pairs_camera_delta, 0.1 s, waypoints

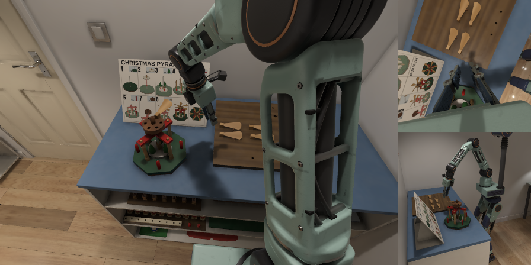R 44 -56 715, 28 52 81, 51 63 -59, 26. Base. Head 5 48. Camera 680, 0 -67 -74

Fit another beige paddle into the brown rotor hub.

position x=+90 y=+19 z=+36 rotation rx=-0.1 ry=+11.0 rz=+11.5 | base forward=+0 left=+0 turn_left=+0.0 | head pan=+0.0 tilt=-0.1
